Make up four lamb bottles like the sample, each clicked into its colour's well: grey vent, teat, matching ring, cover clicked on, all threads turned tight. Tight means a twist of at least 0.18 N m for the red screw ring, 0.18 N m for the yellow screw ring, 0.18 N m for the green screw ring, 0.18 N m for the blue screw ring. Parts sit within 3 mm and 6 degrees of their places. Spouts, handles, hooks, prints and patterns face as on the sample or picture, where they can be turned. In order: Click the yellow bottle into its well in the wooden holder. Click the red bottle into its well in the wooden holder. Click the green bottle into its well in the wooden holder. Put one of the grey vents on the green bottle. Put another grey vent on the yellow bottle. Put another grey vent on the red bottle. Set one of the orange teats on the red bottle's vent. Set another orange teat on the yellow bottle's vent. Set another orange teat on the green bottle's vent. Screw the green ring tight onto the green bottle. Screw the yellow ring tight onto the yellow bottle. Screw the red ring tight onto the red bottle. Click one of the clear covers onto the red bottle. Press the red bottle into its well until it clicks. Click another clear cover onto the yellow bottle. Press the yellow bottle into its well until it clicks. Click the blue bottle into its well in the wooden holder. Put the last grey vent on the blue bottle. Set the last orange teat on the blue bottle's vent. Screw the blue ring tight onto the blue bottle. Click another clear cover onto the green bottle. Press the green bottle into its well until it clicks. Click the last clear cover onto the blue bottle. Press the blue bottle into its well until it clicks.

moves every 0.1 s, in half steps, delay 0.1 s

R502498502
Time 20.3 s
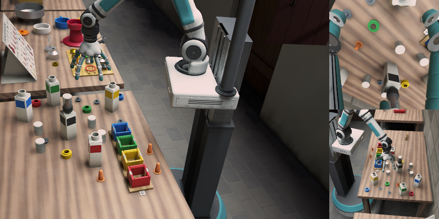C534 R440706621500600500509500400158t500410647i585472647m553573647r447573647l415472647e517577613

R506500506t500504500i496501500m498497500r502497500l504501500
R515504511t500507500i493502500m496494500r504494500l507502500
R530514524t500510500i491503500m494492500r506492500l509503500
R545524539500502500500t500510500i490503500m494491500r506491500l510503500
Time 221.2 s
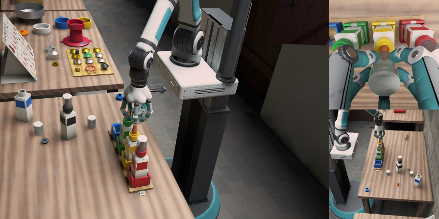C534 R499706536500600500441500419032t500474646i524492646m514520646r486519646l477493647e534574602

R500510502
R498526500m486479486l525505486
R498544500
R498554500
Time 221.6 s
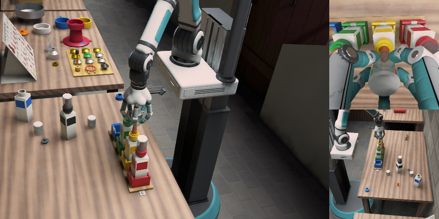C534 R498710535500600500441500419032t500474646i524492646m514520646r486519646l477493647e532576598

R500548502
R499536504
R501530504
R502528502
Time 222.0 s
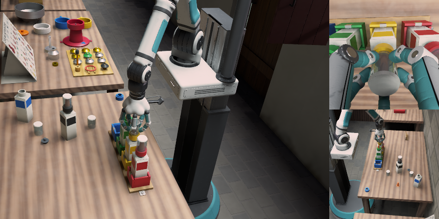C534 R498720535500600500441500419032t500474646i524492646m514520646r486519646l477492647e529579592

R502530502t500517492i478508488m486480487l524508486
R500536502
R500536502
hold
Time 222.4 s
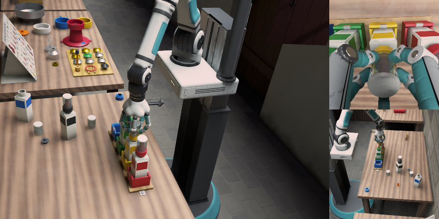C534 R498721535500600499441499419032t500474646i523491645m514519645r486518645l477493646e528579591

hold
R500520502t500509496i489504495m493490495r507490495l513504494
R500508502t500501500i499500500m500499500r500499500l501500500
R502506502t500499500i501500500m500501500r500501500l499500500
R501506504500500500500
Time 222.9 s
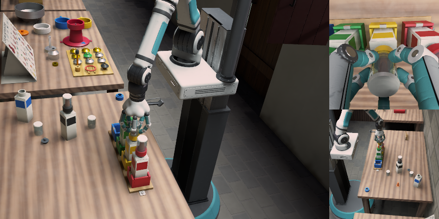C534 R498721535500600500441500419034t500473646i524490646m514520646r485519646l476492647e529579592

R501508504t500500499m500501500r500501500
R501508504t500499500i501500500m501500500l500500499
R502512502t500496500i503499500m503502500r498503500l497499500
R502516502t500496500i504499500m503503500
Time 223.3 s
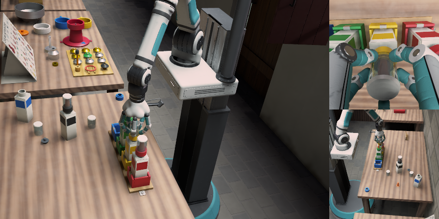C534 R498722535500600500441500420037t500471646i526491646m515521646r485520646l474492646e528580591

R502518502t500498500i503499500l497499500
R501518504r498503500l497499500
Ri501500500l498499500
R500502502
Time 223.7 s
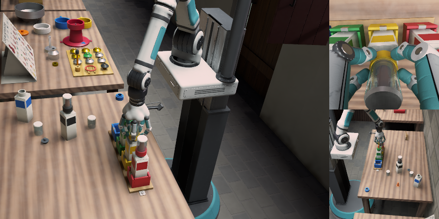C534 R498727535500600500441500419044t500469646i529490646m517524646r483523646l471491646e527581588

Rm501501500
R502498502r499501500
Ri500501501m500500501r500500501l501500501
R502500502t500504501i497502501m498497501r502497501l504501501
R502502502l505501500
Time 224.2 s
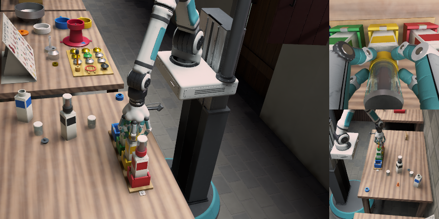C534 R498727535500600500441500419045t500469646i529490647m518524647r482525647l471491647e527581588

R500504502t500504500i495502500m497496500r503496500l506502499
Rt500500499i495502500m496495500l502501500
R500502502t500506497i494502497m496495497r504495497l507502497
Rt500512495i485505493m491488493r509488493l516505493
R502500502t500519492i477507487m486481487r514481488l524508487
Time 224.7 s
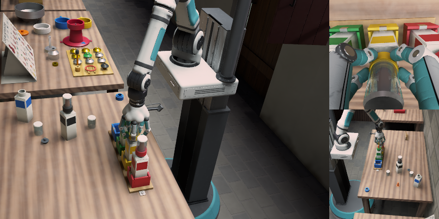C534 R498727535500600500441500419039t500471646i527491647m516522647r484522647l473491647e527582588

R500494502t500519491i477508487m485480487r515480487l525508486
R500488502
R500482502t500517492
R500482502i477507487
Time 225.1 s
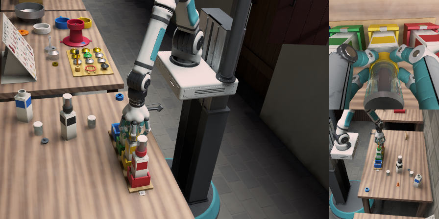C534 R498726535500600500441500420037t500473646i526492646m516521647r484521646l474492647e527581589

hold
R502496502
hold
hold
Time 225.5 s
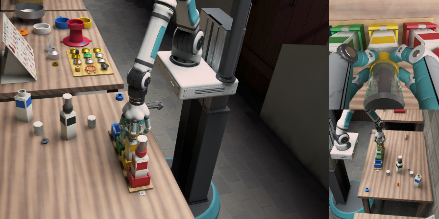C534 R498725535500600500441500420037t500473646i526492646m516521646r484521646l474492647e527581589

R502506502
R502516502
R500522502
R500524502
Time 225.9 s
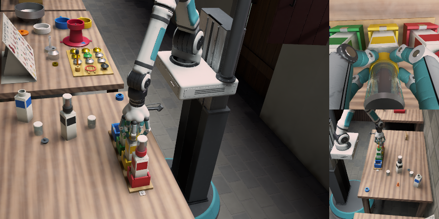C534 R498727535500600500441500420037t500473646i525492646m516521646r484521646l475492646e526582588

R501528504
R500532502
R500534502
hold
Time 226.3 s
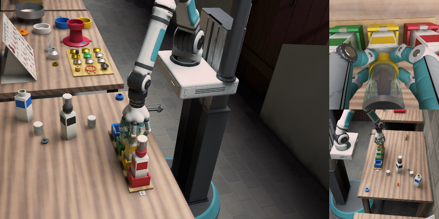C534 R498728535499600499441499419036t500472646i525491645m515520645r484520645l474491646e526582587

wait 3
R500516502500502498500t500509496i488504495m493490495r508490495l513505495
R500504502500504498500t500501500i499500500m500499500r500499500l501500500
R500504502t500499500i501500500m500501500r499500500l500499500
R502506502500502500500
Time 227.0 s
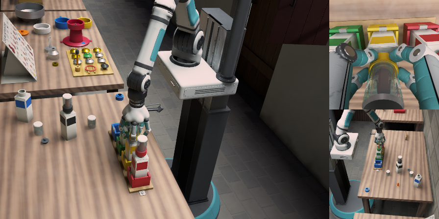C534 R498728535500600500439500420039t500470647i526490646m516520646r483521646l473490646e526582587

Rt500500499m500501500r500501500l500500499
Ri501500500r500501500
R499502504t500496500i504499500m503504500r498504500l496499500
Rt500493500i508498500m505508500r496508500l493499500
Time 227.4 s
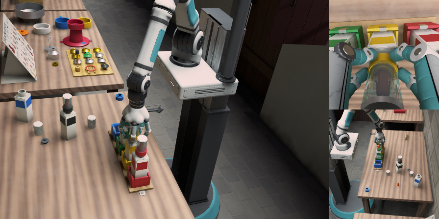C534 R498728535500600500439500421041t500469646i528490646m517522646r482522646l472490646e526582587

R502490502500498500500
R502472502500496500500t500497500i504499501r498505501
R502446502i501500501m501502501l499500501
R501422504t500501500
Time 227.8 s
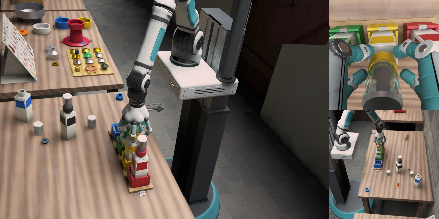C534 R498723535500600500440500420057t500463646i534488646m521529646r479529647l465489646e528580591

R499404504
R493402507
R475422516500502500500
R453450526500504500500
